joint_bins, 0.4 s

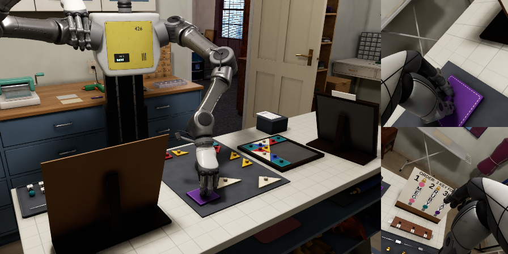R joints 73 72 -29 115 -102 102 -126, 531 -240 1318, 0 0 -100, 100 0 0, 104, tips 9 -10 133, 25 112 135, 7 113 135, -11 113 131. L joints 71 28 -103 68 40 -36 82, 783 72 850, 0 0 -100, -98 18 0, 7, tips 16 -37 134, 25 -61 135, 6 -59 135, -11 -43 69. Torso joints 825. Base. Camera 1603 -327 1423, -86 37 -35, 39 92 0

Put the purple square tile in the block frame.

129 128 128 128 128 129 128 255 128 128 128 128 128 128 128 128 128 128 128 128 135 150 129 161 123 112 143 0 128 128 128 128 129 128 129 129 128 128 128 126 127 128 128 128
